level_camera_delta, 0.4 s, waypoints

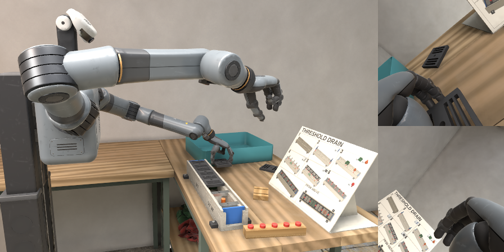R 209 140 835, 38 87 31, 68 -49 54, 31, tips 17 23 124, 26 71 124, 6 70 124, -13 40 66. L 166 510 1504, 2 100 0, -97 2 -23, 72, tips 16 -1 123, 28 -90 125, 6 -90 124, -13 -41 58. Base. Camera 565, 0 21 98, 100 0 0

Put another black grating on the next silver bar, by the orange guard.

R498499498500500500500t500500500i499499500m500500500r500500500 L489440419497500499485t502475499i499512500m500511499r500500500 B500500500
